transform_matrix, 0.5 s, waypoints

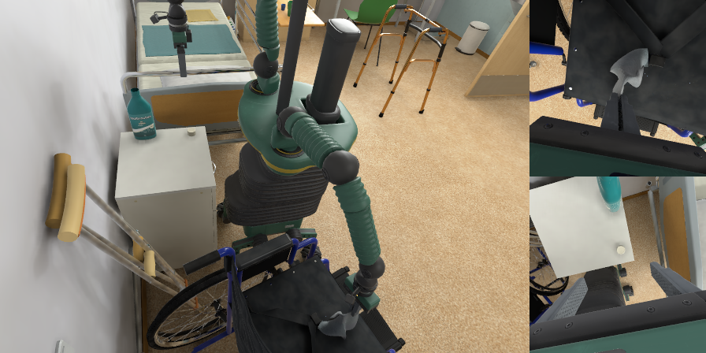R 406 -190 1083, 0 0 -100, 0 -100 0, 110. L -67 725 658, -4 15 -99, 26 -95 -16, 3. Base. Camera 419 992 1708, -23 -64 -73, -97 24 10
right matrix: 1.000 0.000 -0.002 0.406 0.000 -1.000 -0.003 -0.190 -0.002 0.003 -1.000 1.083; gripper: 0.110
left matrix: 0.963 0.264 -0.044 -0.067 0.268 -0.952 0.151 0.725 -0.002 -0.157 -0.988 0.658; gripper: 0.003
base: 0.000 0.000 0.000

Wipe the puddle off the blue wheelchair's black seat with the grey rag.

right matrix: 1.000 0.000 -0.001 0.406 0.000 -1.000 -0.001 -0.191 -0.001 0.001 -1.000 1.083
left matrix: 0.963 0.266 -0.035 -0.051 0.268 -0.956 0.116 0.663 -0.002 -0.121 -0.993 0.624; gripper: 0.005
